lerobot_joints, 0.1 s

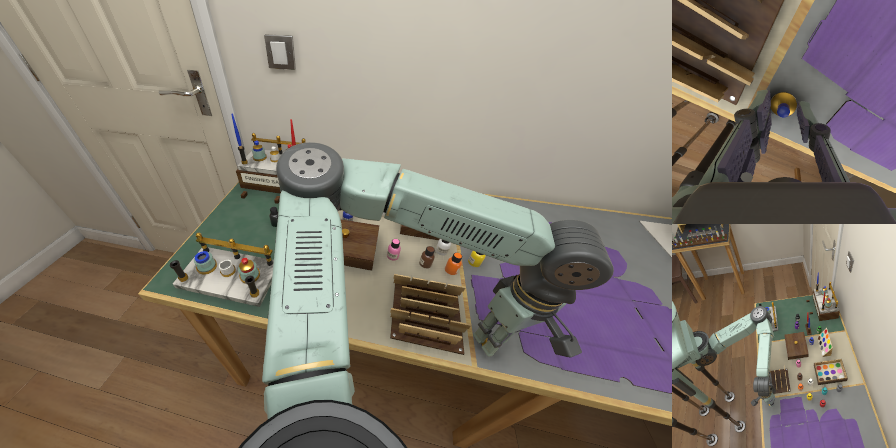R joints -4 104 89 124 78 83 50, 432 -341 35, 0 0 -100, 18 -98 0, 30. Torso joints 572. Base. Camera 239 -9 547, 73 -8 -68, -11 -99 0
{"j1.pos": -4.0, "j2.pos": 104.0, "j3.pos": 89.2, "j4.pos": 123.8, "j5.pos": 77.8, "j6.pos": 82.9, "j7.pos": 50.5, "grip.pos": 25, "t1.pos": 571.5, "forward.pos": 0.0, "left.pos": 0.0, "turn_left.pos": 0.0}

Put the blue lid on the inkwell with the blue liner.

{"j1.pos": -4.0, "j2.pos": 104.0, "j3.pos": 89.2, "j4.pos": 123.8, "j5.pos": 77.8, "j6.pos": 82.9, "j7.pos": 50.5, "grip.pos": 0, "t1.pos": 571.5, "forward.pos": 0.1, "left.pos": -0.1, "turn_left.pos": 0.0}
